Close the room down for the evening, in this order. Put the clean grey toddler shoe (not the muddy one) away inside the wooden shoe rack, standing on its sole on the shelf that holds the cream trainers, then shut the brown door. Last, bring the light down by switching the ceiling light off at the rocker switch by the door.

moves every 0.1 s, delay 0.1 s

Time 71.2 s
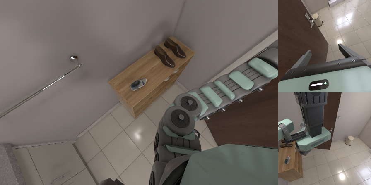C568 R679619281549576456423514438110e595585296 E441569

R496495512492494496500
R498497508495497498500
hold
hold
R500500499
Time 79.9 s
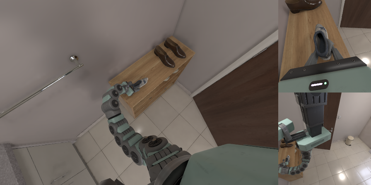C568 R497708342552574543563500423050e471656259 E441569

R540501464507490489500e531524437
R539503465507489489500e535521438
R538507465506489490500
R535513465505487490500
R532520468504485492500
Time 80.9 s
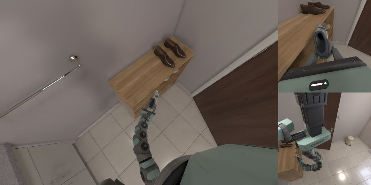C568 R531725307537551577592488463050e515672200 E441569

R506532482496482499500
R505532484496482499500
R504531485495482500500
R503530487494482501500
R503528489494483501500
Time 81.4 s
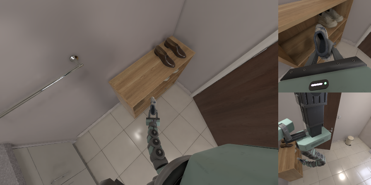C568 R533742298511557581599485497050e539674191 E441569

R502527490494483501500
R501526491493482501500
R502526492493483500500
R501524494493483501500
R500524494492483501500
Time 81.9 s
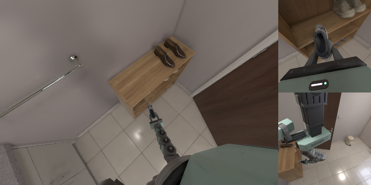C568 R534757292484566573594488531050e558672197 E441569

R501523496492483501500
R499522497492483501500
R496519497493484501500
R497517498493486501500
R497513500494489501500
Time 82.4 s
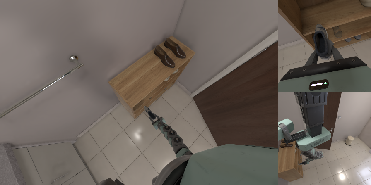C568 R533769289463574556580496559050e569672211 E441569

R499510500496492500500
R499505499498496500500
hold
hold
hold
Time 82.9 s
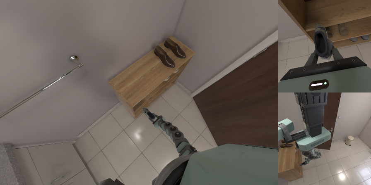C568 R532772289457577548574500567050e571672220 E441569

R493500508
R485501517
R477501526
R473501529e487505529
R471502532e484505532
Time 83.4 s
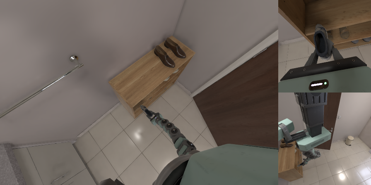C568 R525773297457576548574500567050e569674226 E441569

R471502532e483505534
R471502531e482504534
R470501531e478504533
R470502532e475504532
R473503531e472504530
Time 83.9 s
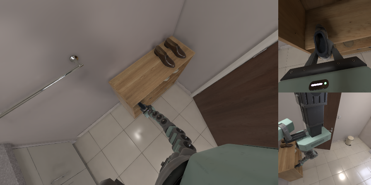C568 R509774315456576548574500567050e559677244 E441569

R472502532e468504528
R472503531e466504526
R477505526e465505521
R483507519
R490508512
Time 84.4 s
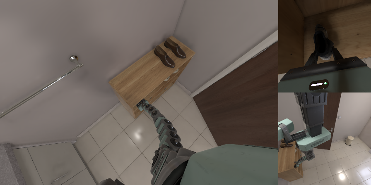C568 R495776330457576548574500567050e541679258 E441569

R496509506500500499540
R499506501500500500540
R499502500500500500540
R500501500500500500540
R500501500500500500540
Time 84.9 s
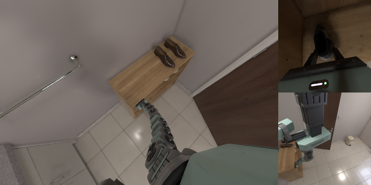C568 R493779333457576548574500567057e533680262 E441569

R501500500500500499540
R501500501500500499534
hold
hold
R500500499
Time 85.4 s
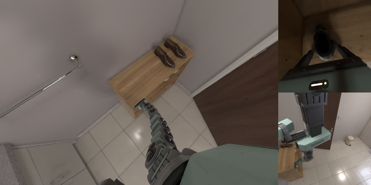C568 R493779333457576548574500567102e532681262 E441569

hold
hold
hold
R508497492
R516495484
R523493475
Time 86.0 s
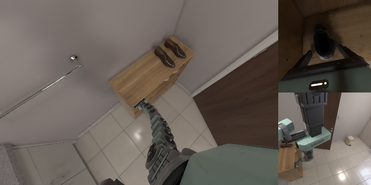C568 R494778332457576548574499567105e535680260 E441569

R523490473
R529487468
R532486463
R533485462
R529485465
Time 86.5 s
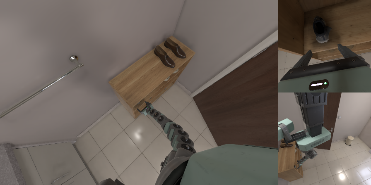C568 R508773316458577548574499567105e558675249 E441569

R523488472
R515492480
R506495490
R502498497500500501500
hold
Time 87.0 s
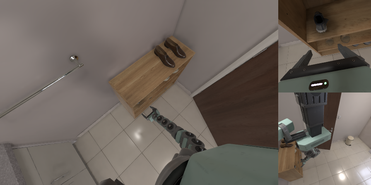C568 R519768303457577548574499567105e571669238 E441569

hold
hold
hold
R501500501
hold
hold
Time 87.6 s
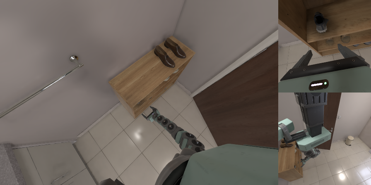C568 R519768303457576548574500567105e571670237 E441569

hold
B499499499
B495497495
B489495489
B483492484
B477490479
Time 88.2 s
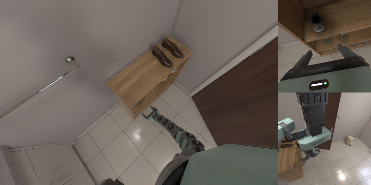C568 R519768303457576548574500567105e570670237 E441569

B472487474
B467485469
B462483465
B457482460
B453480456
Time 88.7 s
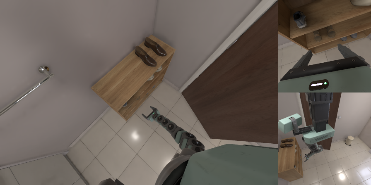C568 R519768303457576548574500567105e568670238 E441569

B449478453
R501500500 B446477450
B443476447
B440475445
B438474443
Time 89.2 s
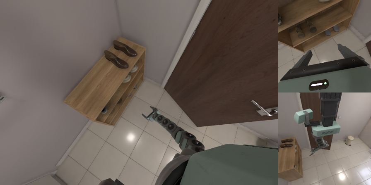C568 R520768304457576548574500567105e567670238 E441569

B436473441
B435473440
B435473440
B435473440
B436473440
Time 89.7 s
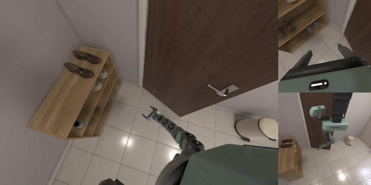C568 R520768303457577548574500567105e566670238 E441569

B437474441
B438475443
B440475445
B443476447
B446477450
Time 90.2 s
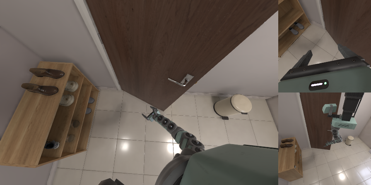C568 R520768303457577548574500567105e567670238 E441569

B450478453
B454480457
B458482461
B462484465
B467485470
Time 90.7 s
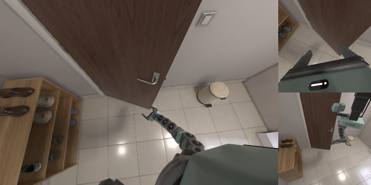C568 R520768303457577548574500567105e568670238 E441569

B473487475
B479490479
B484493484
B489495490
hold
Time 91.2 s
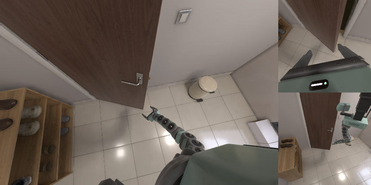C568 R520768303457576548574500567105e570670237 E441569

hold
hold
hold
hold
hold
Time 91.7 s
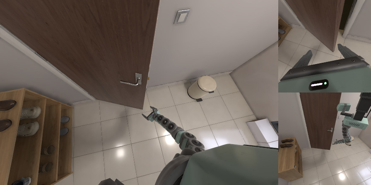C568 R520768303457576548574500567105e571670237 E441569

E499496
E492478
E483454
E477439
E479443
hold
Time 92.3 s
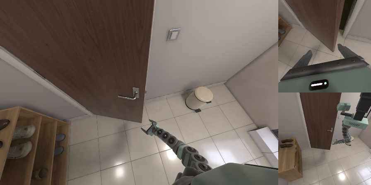C559 R516770302454576545570500571105e571672238 E438560

hold
hold
hold
hold
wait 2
R495494503502503501460
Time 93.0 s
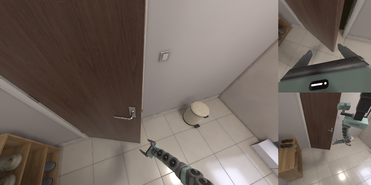C552 R513772301452576543567500574105e571674240 E435553

R489487506504507503460
R482480509506510504460
R476473511508513505500
R473468513508515506500
R470465512507517506460
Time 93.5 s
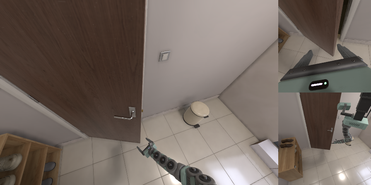C552 R506764305456570556577498564095e570672242 E435553

R469462515507518505460
R467460516507518504460
R467459517505518503460
R469458519504519502460
R470458521504518501460
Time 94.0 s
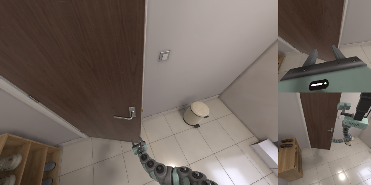C552 R490744312472561574593499536054e557672243 E435553

R473461524503517501460e453500514
R479469530502513501464
R489479534502509500500
R497489531501505500500
R501496527
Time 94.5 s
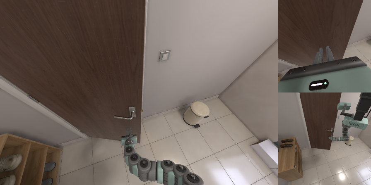C552 R478727326491558581599500511009e537671250 E435553

R503499524501500500500
R503500522501499500500
R502499528500498500500
R502499534500497500500
R502499538501497500500e499492522
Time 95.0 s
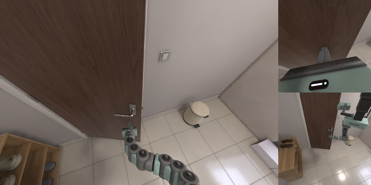C552 R479726340491558581599500511000e534669257 E435553

R502499538500497500500
R501499538500497500500
R500499538500497501500
R498499537500496501500
R497499537500496500500
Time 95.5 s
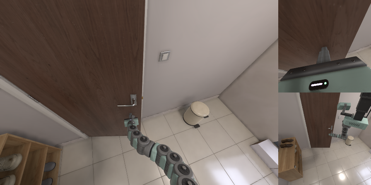C552 R480726360487558581599500516000e532666269 E435553

R497500537500497500500
R495500536500497500500
R494500534500496500500
R494499532500497500500
R495499528500498500500
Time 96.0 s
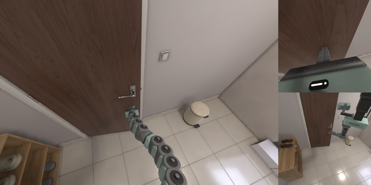C552 R478726380481558579597500523000e523663280 E435553

R495500524500498500500
R495502521500498499500
R494502521500498500500
R492501522500498500500
R493499524500498500500
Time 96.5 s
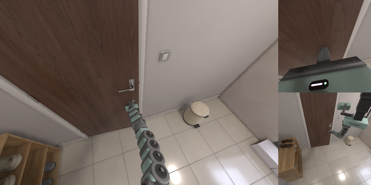C552 R476727394478558578596500527000e509662287 E435553

R492499524500498500500e484495524
R494498524500498500500e487491525
R493499520500497500500
R495498516
R495497514
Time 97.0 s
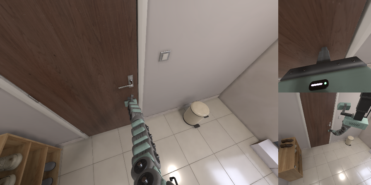C552 R473727406475558577595501530000e502659301 E435553

R496496511
hold
hold
R502497495
R506495485
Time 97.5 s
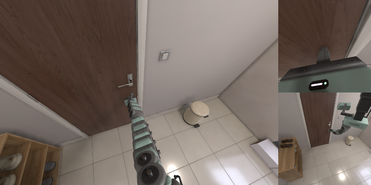C552 R472726408474558577595501531000e502658303 E435553

R513494473e526515467
R517488470
R523478482501499500500
R528470498501499501500
R534463510
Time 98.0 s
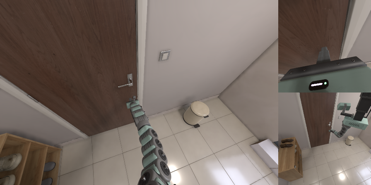C552 R479720397475558577595500531000e517662290 E435553

R536463510500499501500
R534460512
R533460512501499502500
R533459511
R534461509
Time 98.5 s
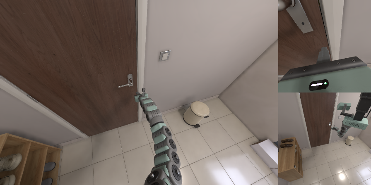C552 R498699403473556578595502532000e534654292 E435553

R531459509501500501500
R531458509501500501500
R532459508
R531457508501499501500
R531456507
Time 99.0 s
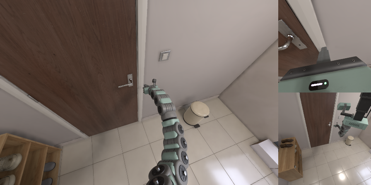C552 R517675407472555579595503532000e550641296 E435553

R532457507502500500500
R530458507
R530457506
R531458505501500500500
R531457505502500500500
